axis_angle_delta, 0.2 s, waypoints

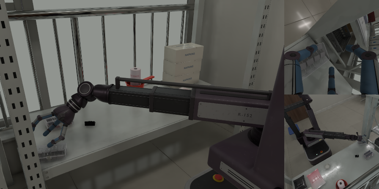R 581 683 98, 4 80 -60, 88 26 40, 85, tips 0 -51 147, 43 25 147, -44 25 147. Camera -299 784 636, 77 -49 -41, -54 -84 0

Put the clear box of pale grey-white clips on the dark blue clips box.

position: -0.2 -0.1 0.1; rotation: 0.00 0.00 -1.00 8.0; gripper: 11.6; thumb: 0.0 -1.8 0.0; index: 1.6 0.9 0.0; middle: -1.6 0.9 0.0
